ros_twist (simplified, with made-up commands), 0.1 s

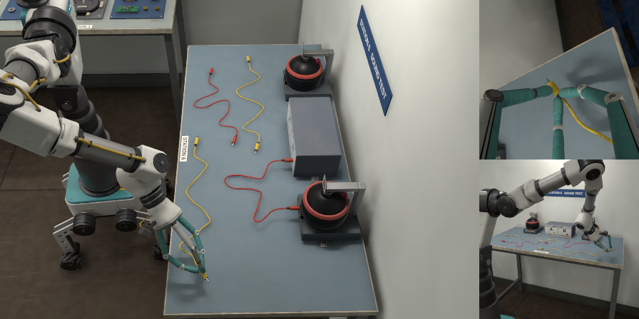R 398 -682 55, 43 -56 -71, -39 59 -71, 9, tips 0 -18 199, 7 2 197, -7 2 197. Base. Camera 443 -1214 1128, 7 63 -77, 99 -11 0

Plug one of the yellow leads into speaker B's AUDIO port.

twist: {linear: {x: 0.145, y: 0.104, z: 0.082}, angular: {x: 0.17, y: -0.29, z: 0.56}}
gripper: {position: 0.000}
thumb: {thumb_x: 0.000, thumb_y: 0.000, thumb_z: 0.000}
index: {index_x: 0.000, index_y: 0.000, index_z: 0.000}
middle: {middle_x: 0.000, middle_y: 0.000, middle_z: 0.000}
cmd_vel: {linear: {x: 0.000, y: 0.000}, angular: {z: 0.00}}
